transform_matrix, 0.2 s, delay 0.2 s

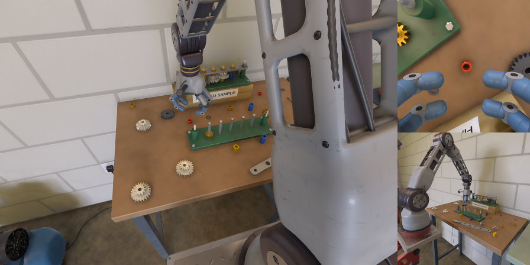R 809 58 54, 0 -1 -100, 56 83 -1, 40, tips 19 -28 131, 18 28 130, -18 28 130, -18 -28 131. Base. Head -15 48. Camera 301 169 497, 65 -18 -74, -26 -97 0
matrix: -0.830 0.558 -0.002 0.809 0.558 0.830 -0.005 0.058 -0.002 -0.005 -1.000 0.054; gripper: 0.040; thumb: 0.019 -0.028 0.131; index: 0.018 0.028 0.130; middle: -0.018 0.028 0.130; ring: -0.018 -0.028 0.131
base: 0.000 0.000 0.000
head: -0.265 0.829

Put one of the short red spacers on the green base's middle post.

matrix: -0.928 0.374 0.005 0.818 0.374 0.928 -0.006 0.063 -0.007 -0.004 -1.000 0.017; gripper: 0.041
